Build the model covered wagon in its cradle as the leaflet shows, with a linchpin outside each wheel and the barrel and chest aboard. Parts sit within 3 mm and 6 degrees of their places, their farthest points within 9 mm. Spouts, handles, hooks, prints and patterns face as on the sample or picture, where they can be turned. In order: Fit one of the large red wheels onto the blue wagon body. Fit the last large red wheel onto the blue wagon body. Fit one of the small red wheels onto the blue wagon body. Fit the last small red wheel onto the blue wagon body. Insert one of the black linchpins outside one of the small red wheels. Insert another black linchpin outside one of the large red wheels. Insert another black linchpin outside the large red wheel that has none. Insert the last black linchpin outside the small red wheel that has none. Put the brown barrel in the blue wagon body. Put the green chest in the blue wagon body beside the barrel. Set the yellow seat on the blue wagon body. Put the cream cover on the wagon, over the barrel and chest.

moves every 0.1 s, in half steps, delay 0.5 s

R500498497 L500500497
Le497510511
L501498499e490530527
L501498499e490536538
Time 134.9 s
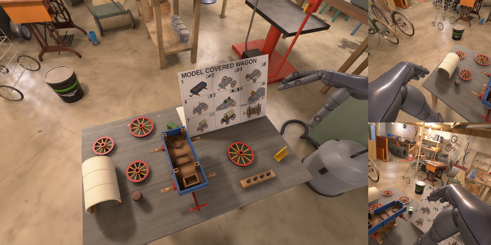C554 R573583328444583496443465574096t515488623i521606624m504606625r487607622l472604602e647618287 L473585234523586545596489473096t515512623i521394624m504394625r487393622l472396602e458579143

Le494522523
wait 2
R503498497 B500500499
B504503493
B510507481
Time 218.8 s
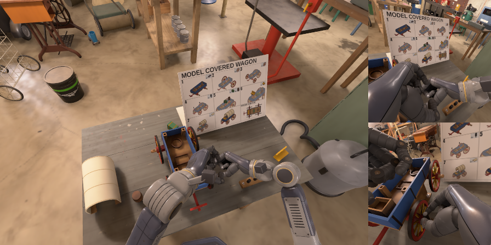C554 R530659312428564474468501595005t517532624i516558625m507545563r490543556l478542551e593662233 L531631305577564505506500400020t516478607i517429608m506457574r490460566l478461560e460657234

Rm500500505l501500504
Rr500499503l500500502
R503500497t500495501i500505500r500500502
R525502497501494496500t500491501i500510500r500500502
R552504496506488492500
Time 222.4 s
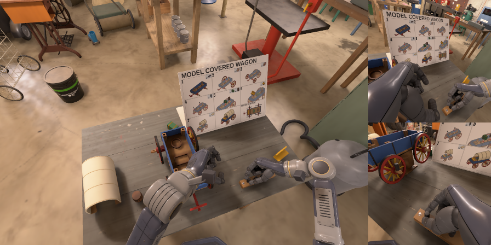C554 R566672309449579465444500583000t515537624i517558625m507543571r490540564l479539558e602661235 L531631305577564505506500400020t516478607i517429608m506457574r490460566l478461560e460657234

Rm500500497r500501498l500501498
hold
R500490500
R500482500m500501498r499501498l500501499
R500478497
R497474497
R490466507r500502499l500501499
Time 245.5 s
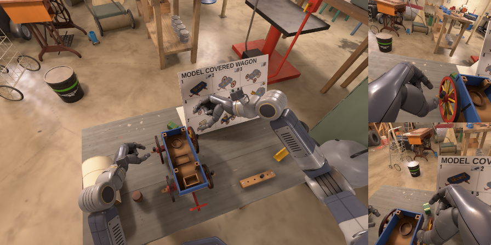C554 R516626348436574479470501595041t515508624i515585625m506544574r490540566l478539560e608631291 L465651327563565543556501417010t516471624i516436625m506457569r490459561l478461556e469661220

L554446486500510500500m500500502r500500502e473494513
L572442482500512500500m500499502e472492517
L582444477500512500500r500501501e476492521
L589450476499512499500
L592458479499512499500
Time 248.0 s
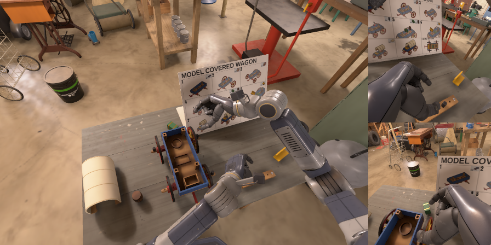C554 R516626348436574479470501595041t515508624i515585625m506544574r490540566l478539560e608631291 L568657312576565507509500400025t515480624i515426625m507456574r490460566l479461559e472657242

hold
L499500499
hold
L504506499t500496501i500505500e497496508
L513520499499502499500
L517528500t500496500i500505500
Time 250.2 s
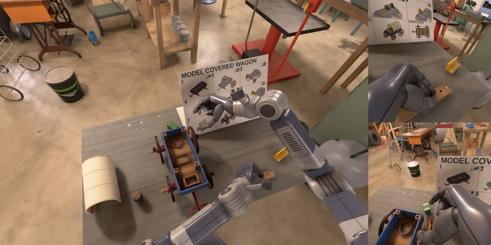C554 R516626348436574479470501595041t515508624i515585625m506544574r490540566l478539560e608631291 L579673313577564505506500400001t515466624i516443625m507456574r490460565l478461559e475657244

hold
Lm500500497r500499497l500499498
L499494499
L499486499m500500497l500499498
L499480499m500500497r499499499
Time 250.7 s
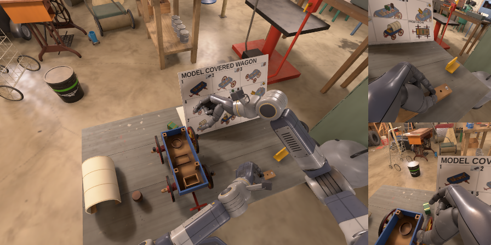C554 R516626348436574479470501595041t515508624i515585625m506544574r490540566l478539560e608631291 L579673313577564504506499400000t515464624i516444625m507456568r490460560l479460554e475657244

L499476499
L497466497
L493450496m500499499r500499499l500499499
L477434494e489490520
L455424489e477492508
L434424484
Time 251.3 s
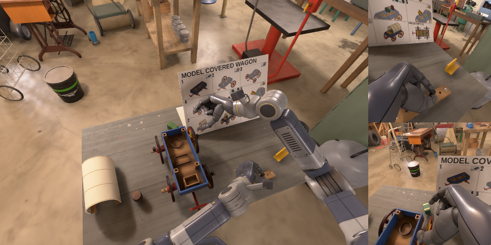C554 R516626348436574479470501595041t515508624i515585625m506544574r490540566l478539560e608631291 L579670313577564505506499400000t515464624i516444625m507456564r490459557l478459552e475657245

L421432480
L411440479
L407448477e470508462
L404456477
L401460477
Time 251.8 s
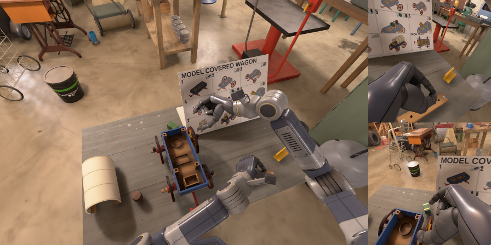C554 R516626348436574479470501595041t515508624i515585625m506544574r490540566l478539560e608631291 L571653312577564505507500400000t515464624i516444625m507455563r490458556l478458551e471655246

L400464479
L398468477
L397474476
L395478477e487502467
L394482479
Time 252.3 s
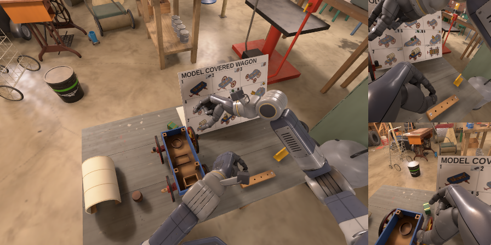C554 R516626348436574479470501595041t515508624i515585625m506544574r490540566l478539560e608631291 L546638306577564505507500400000t515464624i516444625m507455562r490458556l478458551e465658234

L394488479
L394496479
L393504480
L395518480
L402536484
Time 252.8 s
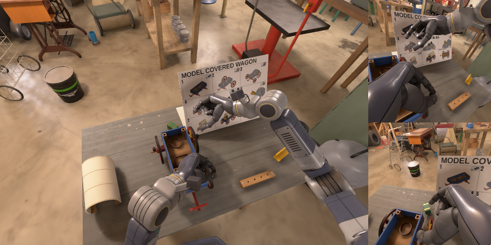C554 R516626348436574479470501595041t515508624i515585625m506544574r490540566l478539560e608631291 L518631301577564505507500400000t515464624i516444625m507455562r490458556l478458551e463659224

L428560490
L463582497
L493584504
L516568507
L518542504
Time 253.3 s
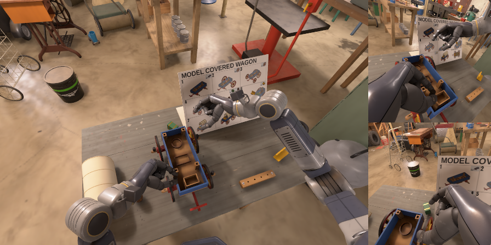C554 R516626348436574479470501595041t515508624i515585625m506544574r490540566l478539560e608631291 L489633295577564505506500400000t515464624i516444625m507455562r490458556l478458551e465660218

L510518501
hold
hold
hold
L501502499
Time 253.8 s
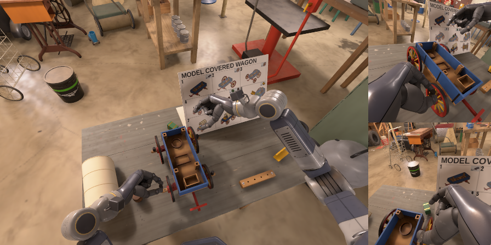C554 R516626348436574479470501595041t515508624i515585625m506544574r490540566l478539560e608631291 L483652296577564504506500400000t515464624i516444625m507455562r490458556l478458551e482662214

L504506499
hold
hold
hold
L500500497
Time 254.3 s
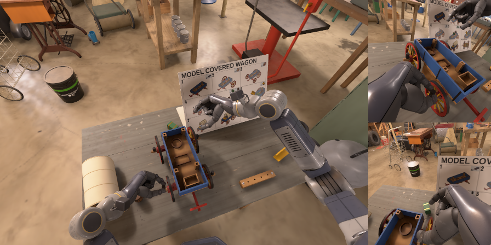C554 R516626348436574479470501595041t515508624i515585625m506544574r490540566l478539560e608631291 L484653296577564505506500400000t515464624i516444625m507455562r490458556l478458551e483662214

L500502497
L500506497
L501508499
L501508499
hold
hold
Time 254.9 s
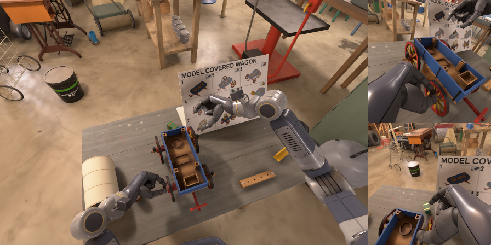C554 R516626348436574479470501595041t515508624i515585625m506544574r490540566l478539560e608631291 L484654296577564505506500400000t515464624i516444625m507455562r490458556l478458551e484662214

hold
L500502497
L500506497
L501510499
L501512499
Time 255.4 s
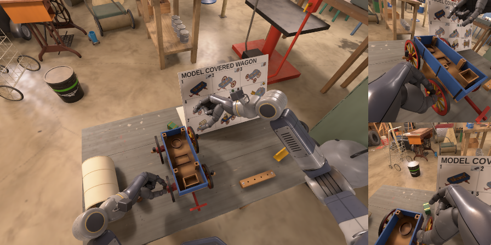C554 R516626348436574479470501595041t515508624i515585625m506544574r490540566l478539560e608631291 L485656296577564505506500400000t515464624i516444625m507455562r490458556l478458551e486662214

L500512497
L499512499
L500512500
L501510499
hold
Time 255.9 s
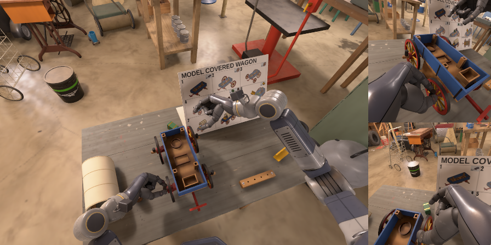C554 R516626348436574479470501595041t515508624i515585625m506544574r490540566l478539560e608631291 L485658296577564505506500400000t515464624i516444625m507455562r490458556l478458551e487662213

hold
L501496499t501482493i503518492r500499500
L501490499t500494498i501506498
L501490499t500501500i500499500r500501500
R500498497 L499494499t501502500i500498500r500501500
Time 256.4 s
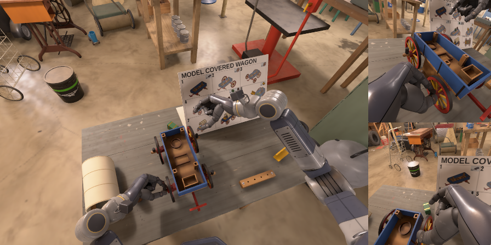C554 R516626348436574479470501595041t515508624i515585625m506544574r490540566l478539560e608631291 L484660296577564505506500400000t516464624i516444625m507455562r490458556l478458551e488662213

L486490497t501503500i500497500
L473484496t500503500i499496500
L466480494t499504500i499495500m500501505r500500503l500502504
L465478496m500501504r500501503l500501503
L477486497m499501507r500501507l501502505
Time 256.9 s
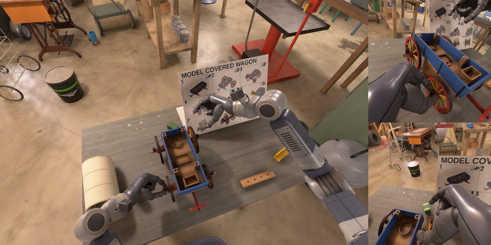C554 R516626348436574479470501595041t515508624i515585625m506544574r490540566l478539560e608631291 L484658296577564504506500400004t516467624i516442625m507455562r490458556l478458551e487662213

Li500499500m499500504l501501503
L501498499m500499504
Lm500500502r500500502l500500502
L500498497501500501500t500505500i500495500m500500502r500500502
L494498494506504508500t500513500i500487500m500500502r500500502l500500502
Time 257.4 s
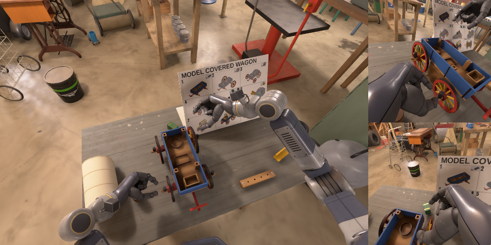C554 R516626348436574479470501595041t515508624i515585625m506544574r490540566l478539560e608631291 L476654295577564505506500400010t515471624i515436625m507456567r490459560l478460554e478662215

L490498493511510514500t500520500i500481500m500500502e480498497
L489496492514516517500m500500502l501500501e473496496
L487494490516518521500i500492500
L487490490518520524500l500500501
L490490490520520525500
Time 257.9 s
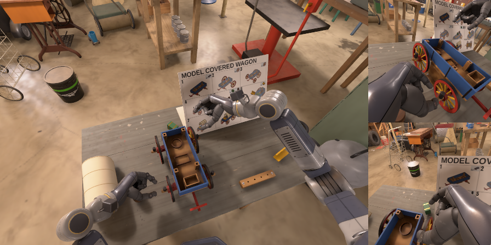C554 R516626348436574479470501595041t515508624i515585625m506544574r490540566l478539560e608631291 L476654295575566505505502400019t515476624i515430625m506456572r490459565l478461558e478662215

L492488492518520524500
L492488492518520524500
L492486492518520524500
L494484492518520524500
L496484493518522524500
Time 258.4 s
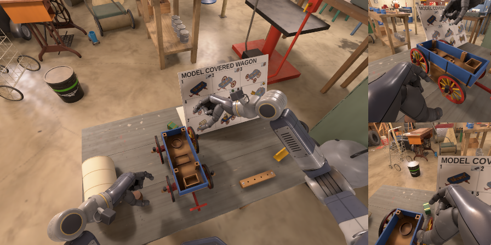C554 R516626348436574479470501595041t515508624i515585625m506544574r490540566l478539560e608631291 L472652293560580505486517402042t515492624i515415626m506456574r490459566l479461559e471661214

L496484493520520523500
L494484492520520523500
L494488492518520524500
L494498492518520524500
L494508492518520524500
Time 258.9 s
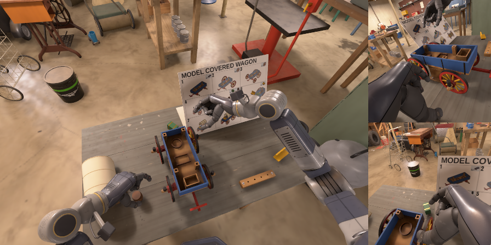C554 R516626348436574479470501595041t515508624i515585625m506544574r490540566l478539560e608631291 L469649292542590510462527412042t515492624i515415626m506456574r490459566l478461560e465660215

L494512492518520524500
L497514492518520524500
L497514492518520524500
L497514492518520524500
L496516493518520524500
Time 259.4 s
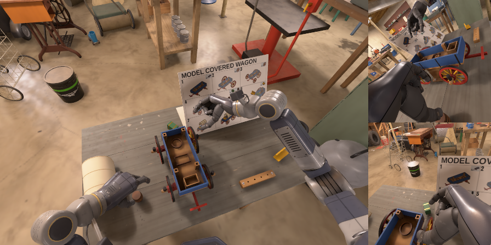C554 R516626348436574479470501595041t515508624i515585625m506544574r490540566l478539560e608631291 L466648290523595521439530427042t515492624i515415626m506456574r490459566l478461560e463659215

L496516493518520524500
L497516492520520525500
L497516492520520525500
L497516492518520524500
L494516492518520524500
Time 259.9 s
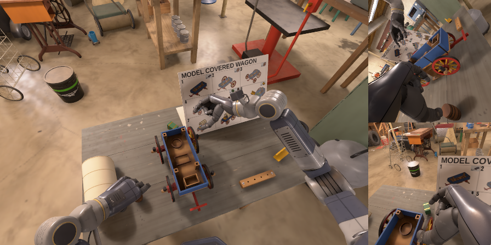C554 R516626348436574479470501595041t515508624i515585625m506544574r490540566l478539560e608631291 L465652289506594535420525446042t515492624i515415626m506456574r490459566l478461560e470661213

L494518492518520524500
L494518492518520524500
L493518493516516521500
L493518493510512516500
L497510494506508508500
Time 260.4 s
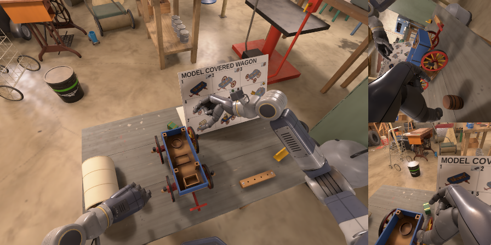C554 R516626348436574479470501595041t515508624i515585625m506544574r490540566l478539560e608631291 L463657288493585552407513466042t515492624i515415626m506456574r490459566l478461560e480662213

L500502497
hold
hold
L499514507t500494500i500505500
L499530516499498501500
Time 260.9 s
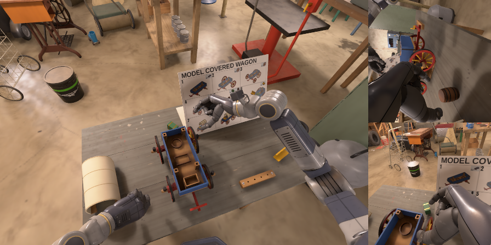C554 R516626348436574479470501595041t515508624i515585625m506544574r490540566l478539560e608631291 L461661287488576563402501480042t515492624i515415626m506456574r490459566l478461560e489662215

L499532516t500495500i500505500
L497530514t500496500i500505500
L497524511i500505500
L499516507t500497500i500505500
L500508503t500496500i500505500
Lt500496500i500505500
